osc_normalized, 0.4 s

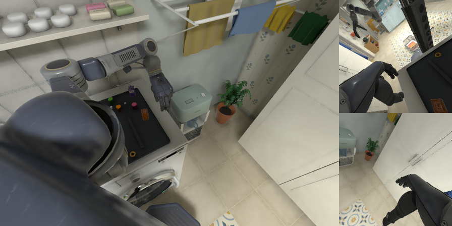R 344 -341 255, 0 0 -100, 100 0 0, 96, tips 15 -12 123, 21 106 124, 4 106 125, -13 107 122, -28 104 102. L 415 364 164, 1 -1 -100, 34 94 -1, 47, tips 15 -16 124, 24 -78 125, 6 -77 125, -10 -40 66, -22 -39 59. Base. Head 39 52. Camera 91 48 673, 48 39 -79, 63 -78 0

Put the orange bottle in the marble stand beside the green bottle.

[0.000, 0.000, 0.000, 0.000, 0.000, 0.000, -1.00, 0.000, 0.000, 0.000, 0.000, 0.000, 0.000, 0.000, 0.000, 0.000, 0.000, 0.000, 0.000, 0.000, 0.000, 0.000, -0.127, 0.441, -0.252, 0.003, 0.000, -0.363, 0.03, 0.000, 0.000, 0.000, 0.000, 0.000, 0.000, 0.000, 0.000, 0.000, 0.000, 0.000, 0.000, 0.000, 0.000, 0.000, 0.000, 0.000, 0.000, 0.000, 0.000]
